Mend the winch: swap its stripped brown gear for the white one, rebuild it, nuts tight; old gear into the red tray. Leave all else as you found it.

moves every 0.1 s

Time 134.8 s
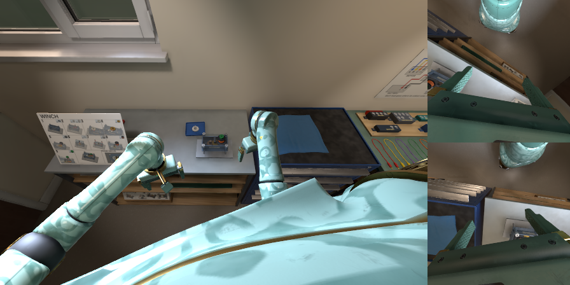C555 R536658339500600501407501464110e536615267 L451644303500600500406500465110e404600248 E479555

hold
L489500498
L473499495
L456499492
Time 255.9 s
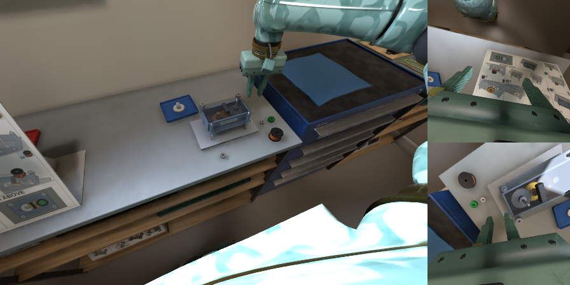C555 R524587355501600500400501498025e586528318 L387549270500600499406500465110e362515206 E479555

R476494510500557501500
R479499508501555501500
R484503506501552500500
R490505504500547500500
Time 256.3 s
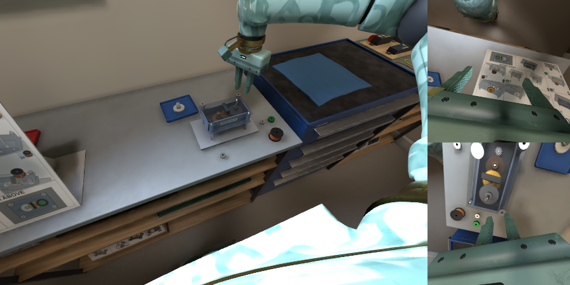C555 R516586358500600500424500564025e576523322 L387549270500600499406500465110e362515206 E479555

R495505502500540500500
R499503500501524500500
R500501499
R500500499500501501500
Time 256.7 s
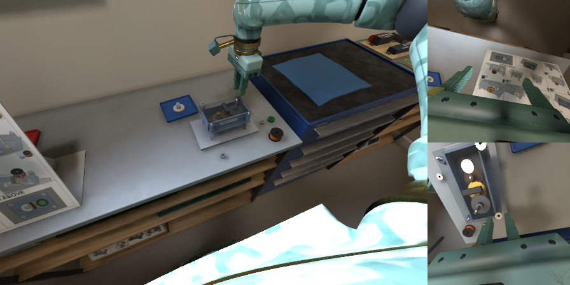C555 R514588359500600500462500592025e574521322 L387549270500600499406500465110e362515206 E479555

hold
R500502500
R500511500
R500519499
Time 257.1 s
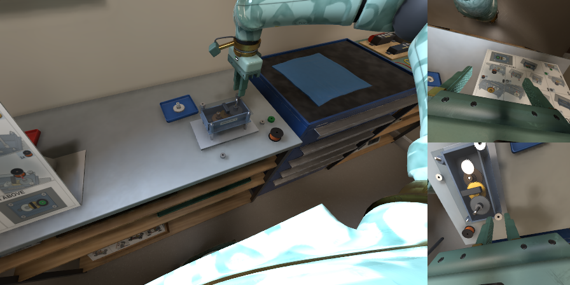C555 R513590359500600500462500592025e574522322 L387549270500600499406500465110e362515206 E479555

R500514499
hold
hold
R500499499500496500484
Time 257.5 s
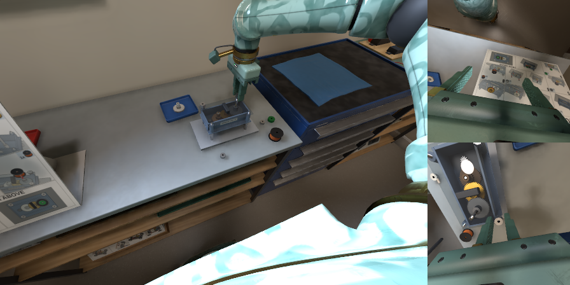C555 R513594359500600500462500592025e574524323 L387549270500600499406500465110e362515206 E479555

R500499500500475500500
R500499500500453500500
R500499500500442500500
R501499500501440500500
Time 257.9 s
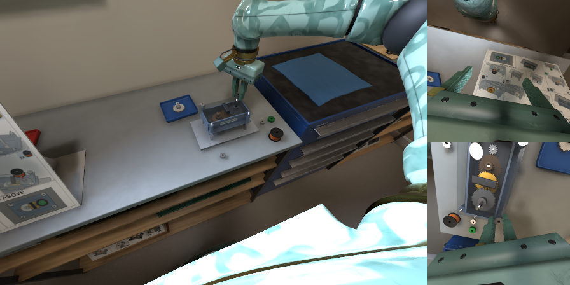C555 R513594359500600499424500566017e575528323 L387549270500600499406500465110e362515205 E479555

R501499500501439500500
R500499500500440500500
R500499500500440500500
R500499500500440500500e501508500
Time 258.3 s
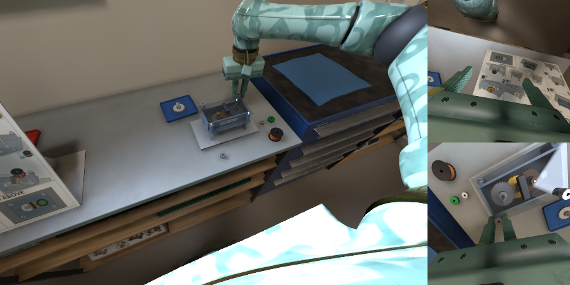C555 R513594359500600500404500471017e576533323 L387549270500600499406500465110e362515206 E479555

R500499500500440500500
R500499500500440500500
R500499500500440500500
R500499500500440500500
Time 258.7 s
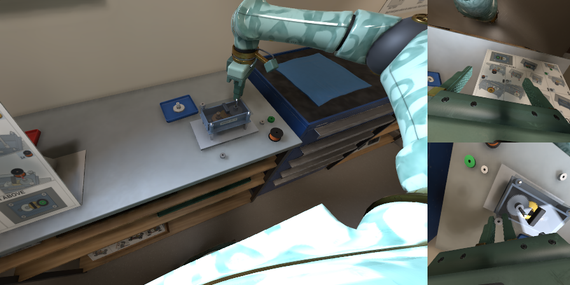C555 R513594359500600500462500407017e576538323 L387549270500600499406500465110e362515206 E479555

R500499499500440500500
R500499499500439500500
R500499499500439500500
R500499499500440500500
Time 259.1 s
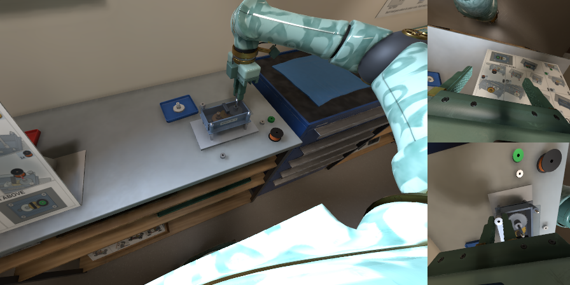C555 R514594359500600500549500413017e576543323 L387549270500600499406500465110e362515205 E479555

R500499499500440500500
R500499499500440500500
R500499499500440500500
R500499499500440500500
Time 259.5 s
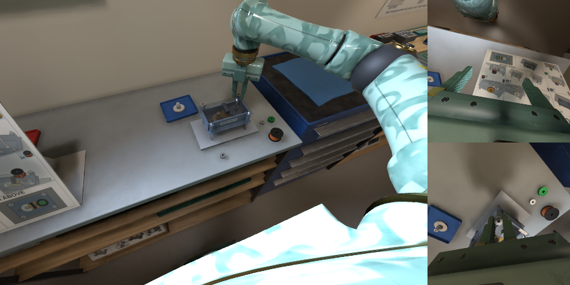C555 R514594360500600500599500483017e575548323 L387549270500600499406500465110e362515205 E479555

R500499499500440500500
R500499499500439500500
R500499499500439500500
R500499499500440500500
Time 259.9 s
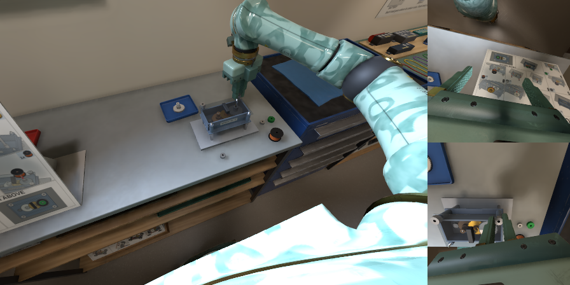C555 R514593360500600500575500567017e574554322 L387549270500600499406500465110e362515205 E479555

R500499499500440500500
R500499499500444500500
R500499499500465500500
R500499499500487500500
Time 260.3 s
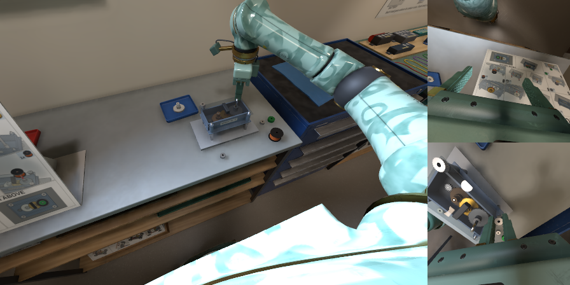C555 R514593360500600500513500599017e572558322 L387549270500600499406500465110e362515205 E479555

hold
hold
R500499499500525500510
R501499499500549500508
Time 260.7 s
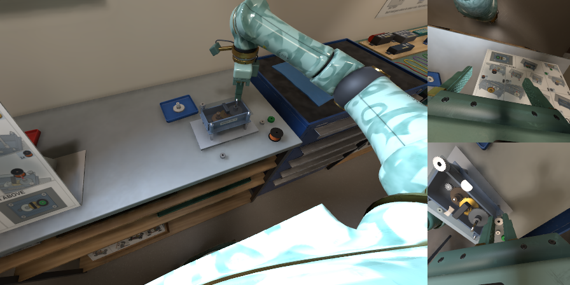C555 R514593360500600500512500599018e572557322 L387549270500600499406500465110e362515206 E479555

R501499500500559500500
R501499500500560500500
R500499500500561500500
R500499499500560500500
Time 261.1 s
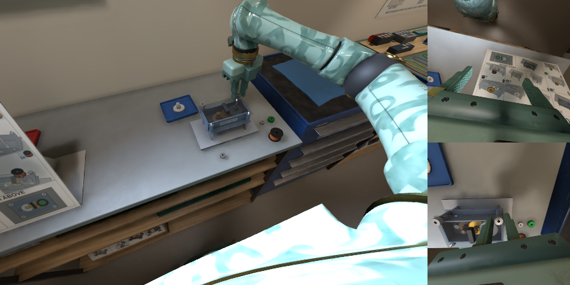C555 R513593360500600500589500545025e574551323 L387549270500600499406500465110e362515206 E479555

R501499499500560500500
R501500499500560501500
R500500500500560501500
R500499500500560500500
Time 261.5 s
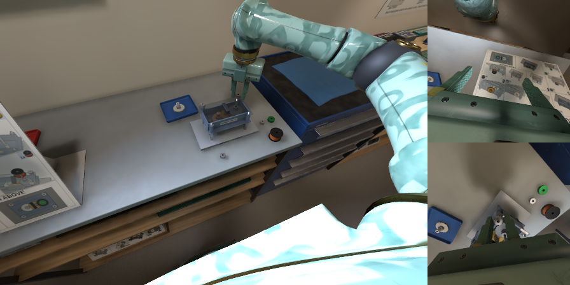C555 R514594359500600500591501459025e576546323 L387549271500600499406500465110e362515206 E479555

R500499500500560500500
R500499499500560500500
R501499499499560500500
R501499500499560500500
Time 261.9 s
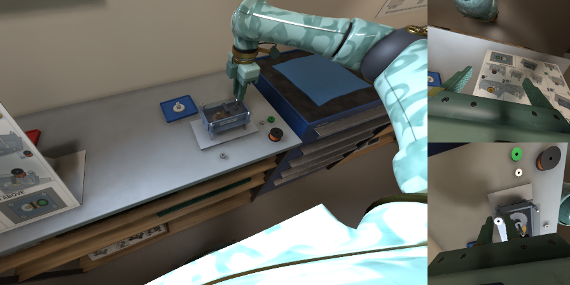C555 R514593359500600500526500403025e576540323 L387549271500600499406500465110e362515206 E479555

R500499500500561500500
R500499499500560500500
R500499499500560500500
R500500500500560500500
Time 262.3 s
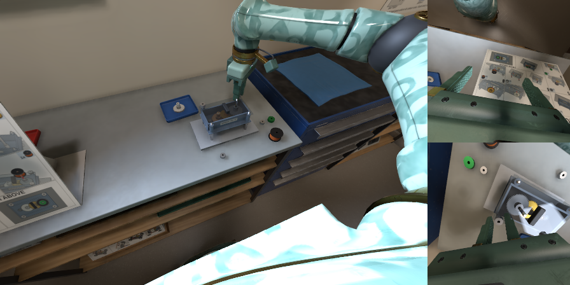C555 R514593359500600500440500420025e576535323 L387549271500600499406500465110e362515206 E479555

R500500500500560500500
R500499499500560501500
R500499499500560501500
R501499500500560500500
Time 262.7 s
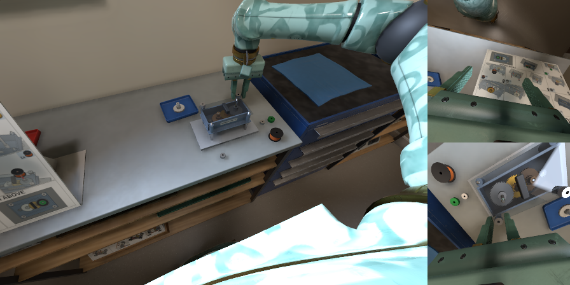C555 R513594359500600500401500485025e576531323 L387549270500600499406500465110e362515206 E479555

R500499500500560500500
R500499499500560500500
R500499499500560500500
R500499500500556500500
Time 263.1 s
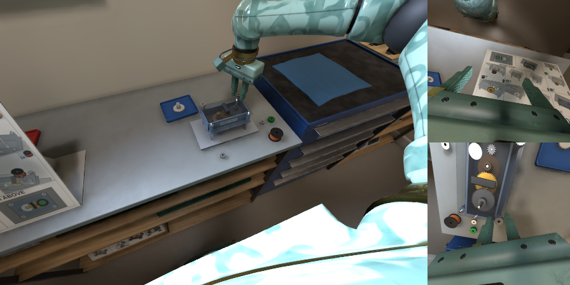C555 R513594359500600500434500575025e574525323 L387549271500600499406500465110e362515206 E479555

R500500500500536501500
hold
R501499499500502500500
hold
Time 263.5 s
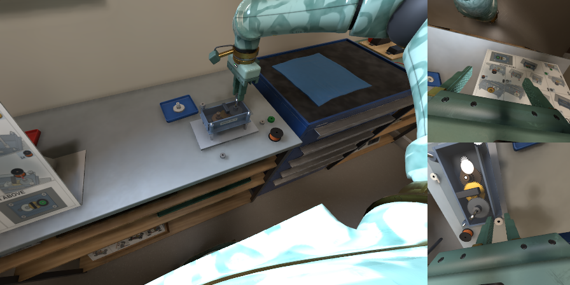C555 R513594359500600500461500592025e574524323 L387549270500600499406500465110e362515206 E479555

hold
R500500500500475500484
R500500500500450500500
R500499500500440500500
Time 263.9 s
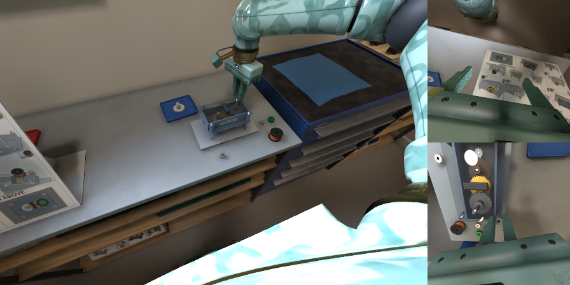C555 R513594359500600500440500580017e575526323 L387549271500600499406500465110e362515206 E479555

R500499500500439500500
R500499499500440500500
R500499499500440500500
R500500499500440500500
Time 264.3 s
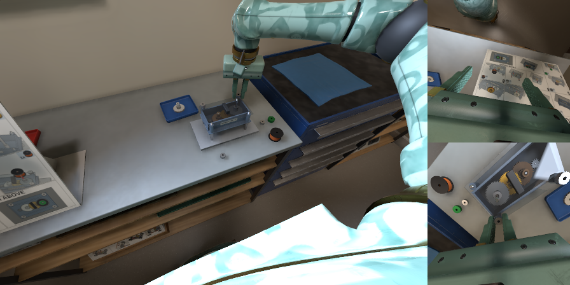C555 R513593359500600500400500492017e576532323 L387549270500600499406500465110e362515205 E479555

R500500499500440500500
R500500499500440500500
R500500499500440500500
R500500499500440500500
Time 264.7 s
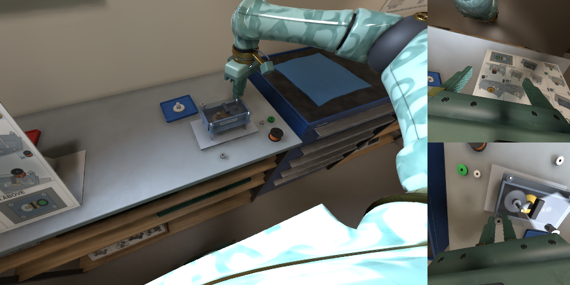C555 R513593359500600500434500425017e576537323 L387549270500600499406500465110e362515206 E479555

R500500499500440500500e500508500
R500500500500440500500
R500500500500440500500
R500500500500440500500
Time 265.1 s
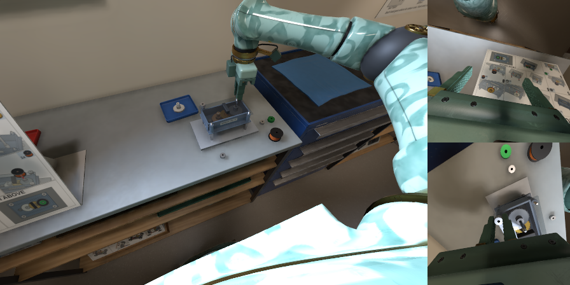C555 R513593360500600500528500404017e576541323 L387549271500600499406500465110e362515206 E479555

R500500500500439500500
R500500500500439500500
R500500500500440500500
R500500500500440500500
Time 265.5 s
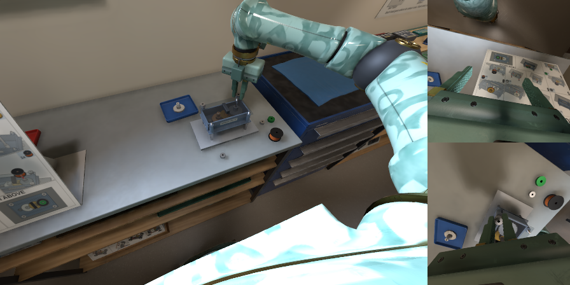C555 R514593360500600500593500462017e575547323 L387549271500600499406500465110e362515206 E479555

R500500500500440500500
R500500500500440500500
R500500500500440500500
R500500500500440500500
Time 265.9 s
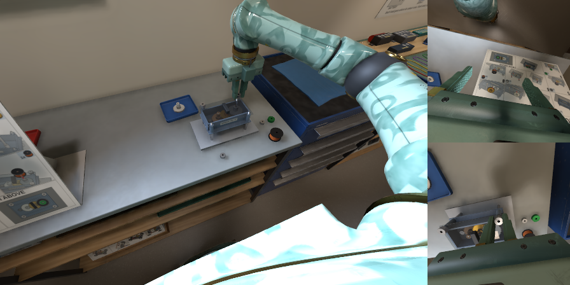C555 R514593360500600500588500548017e574552323 L387549271500600499406500465110e362515206 E479555

R500500500500440500500
R500499500500440500500
R500499500500444500500
R500500500500464500500
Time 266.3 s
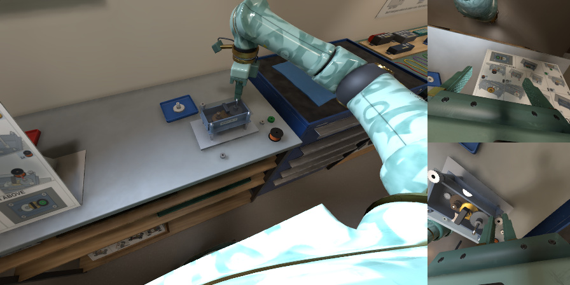C555 R514593360500600500520500598017e573557322 L387549270500600499406500465110e362515206 E479555

hold
R500500500500498500500
hold
R500500500500504500510
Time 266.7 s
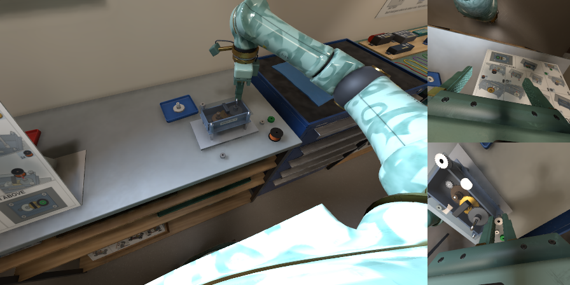C555 R514593360500600500508500600017e572558322 L387549271500600499406500465110e362515206 E479555

R500500500500525500508
R500499499500547500500
R500499499500557501500
R501499499500559501500
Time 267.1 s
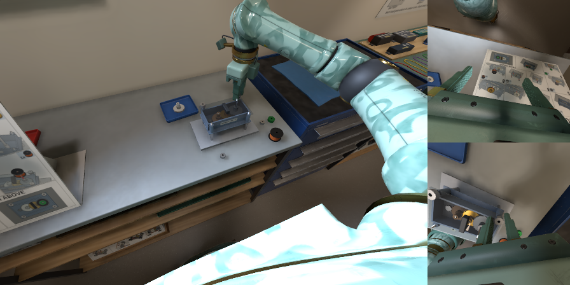C555 R514593360500600500561500579025e574554323 L387549271500600499406500465110e362515206 E479555

R500499500500560500500
R500499500500561500500
R500499499500560500500
R501499499500560500500
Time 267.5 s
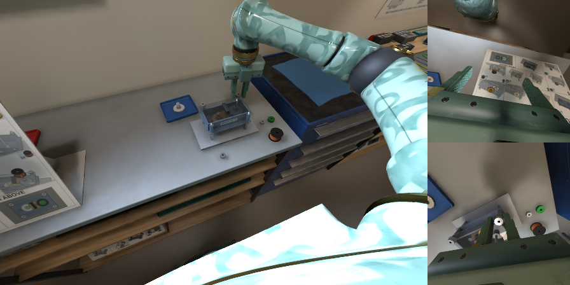C555 R514593360500600500599500513025e575548323 L387549271500600499406500465110e362515206 E479555

R500500500500560500500
R500500500500560500500
R500499499500560500500
R501499499500560500500
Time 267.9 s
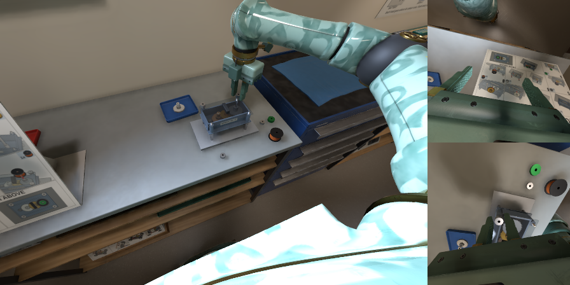C555 R513594360500600500573500432025e576543323 L387549271500600499406500465110e362515206 E479555

R501499500500560501500
R500499500500560501500
R500499499499560500500
R500499499499560500500
